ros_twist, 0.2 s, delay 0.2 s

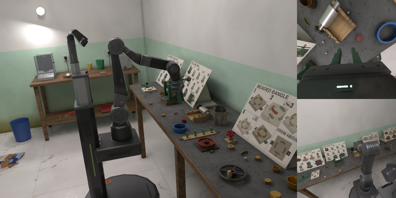R 455 -106 130, 21 1 -98, -61 -78 -14, 32. Base. Camera -61 -1618 688, 19 93 -32, 97 -22 -8

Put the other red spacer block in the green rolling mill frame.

twist: {linear: {x: -0.018, y: -0.096, z: -0.104}, angular: {x: 0.00, y: 0.36, z: -0.14}}
gripper: {position: 0.032}
cmd_vel: {linear: {x: 0.000, y: 0.000}, angular: {z: 0.00}}
